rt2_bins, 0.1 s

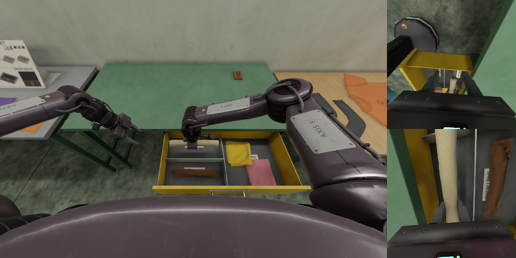R 470 7 841, 24 0 -97, -97 0 -24, 28. L 451 283 941, 0 -42 -91, 100 0 0, 59. Base. Head 0 56. Camera 128 3 1494, 55 0 -83, 0 -100 0

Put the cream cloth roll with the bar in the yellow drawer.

0 130 127 122 128 128 128 213 128 128 128 128 128 128 117 128 128 128 128 128
